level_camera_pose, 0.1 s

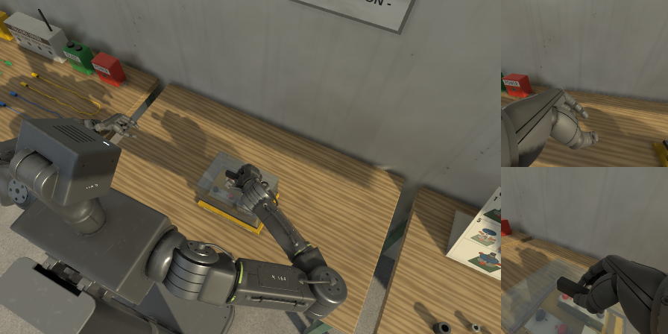R -39 999 545, -48 84 25, 38 -6 92, 11, tips 13 27 104, 17 51 105, 4 50 105, -10 48 103, -23 47 91. L -397 967 709, 70 71 -3, -4 0 -100, 16, tips 13 -19 105, 13 -59 106, 5 -37 62, -8 -34 55, -18 -33 50. Base. Camera 1187, 0 86 50, 100 0 0
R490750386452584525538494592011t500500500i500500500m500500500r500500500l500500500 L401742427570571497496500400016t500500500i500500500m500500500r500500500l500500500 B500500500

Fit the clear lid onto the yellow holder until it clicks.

R490751386452584525539494592000t501518493i500488496m500497499r500498499l500499500 Lm500500499r500500499l501500499
